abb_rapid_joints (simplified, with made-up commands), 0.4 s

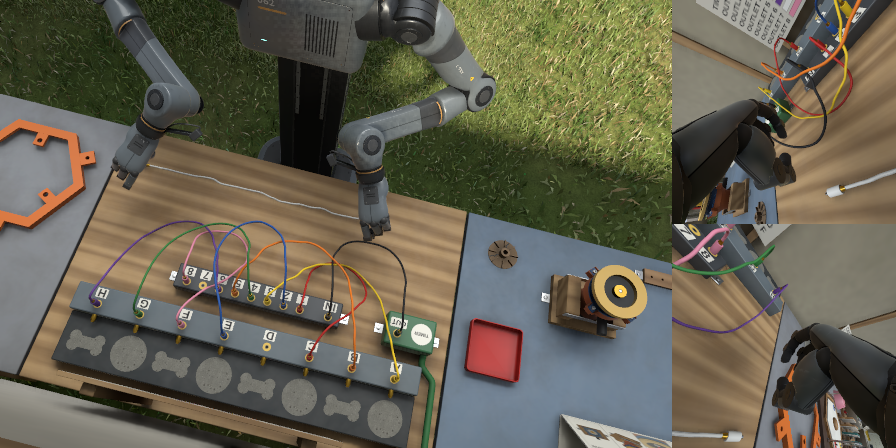R joints -13 62 -31 137 -9 -84 60, 414 -329 127, 2 -41 -91, 97 -20 11, 11, tips 17 27 108, 26 66 109, 6 44 75, -13 40 66. L joints -12 46 -37 137 -20 -91 50, 394 269 121, 0 40 -92, -98 -16 -7, 12, tips 17 -27 108, 26 -66 108, 6 -44 75, -13 -40 67. Torso joints 766. Base. Camera 877 175 1236, -38 0 -92, -22 97 9
T_ROB_R: MoveAbsJ [-12.7,61.8,-31.0,136.8,-9.0,-84.2,60.4], v10, fine, tool0;
T_ROB_R: g_MoveTo 11.2;
T_ROB_R: Set_thumb [17.3,26.9,107.6];
T_ROB_R: Set_index [25.7,65.6,109.1];
T_ROB_R: Set_middle [5.6,43.7,75.0];
T_ROB_R: Set_ring [-13.1,40.1,66.5];
T_ROB_L: MoveAbsJ [-12.3,45.9,-36.9,137.4,-19.5,-91.1,50.2], v10, fine, tool0;
T_ROB_L: g_MoveTo 11.5;
T_ROB_L: Set_thumb [17.1,-27.0,107.7];
T_ROB_L: Set_index [25.7,-66.0,108.5];
T_ROB_L: Set_middle [5.6,-44.0,74.9];
T_ROB_L: Set_ring [-13.1,-40.5,66.8];
Set_torso [766.4];
Set_base [0.0,0.0,0.0];

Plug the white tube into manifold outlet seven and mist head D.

T_ROB_R: MoveAbsJ [-22.7,65.4,-37.7,131.8,-27.2,-82.6,68.2], v300, fine, tool0;
T_ROB_R: g_MoveTo 11.4;
T_ROB_R: Set_thumb [16.6,26.7,107.8];
T_ROB_R: Set_index [25.6,65.6,109.1];
T_ROB_R: Set_middle [5.6,43.5,74.9];
T_ROB_R: Set_ring [-13.2,40.4,66.2];
T_ROB_L: MoveAbsJ [-17.8,46.7,-45.7,129.7,-38.0,-91.2,59.5], v200, fine, tool0;
T_ROB_L: g_MoveTo 11.7;
T_ROB_L: Set_thumb [16.9,-27.3,107.6];
T_ROB_L: Set_index [25.8,-66.6,108.4];
T_ROB_L: Set_middle [5.6,-44.1,75.0];
T_ROB_L: Set_ring [-13.2,-40.4,66.9];
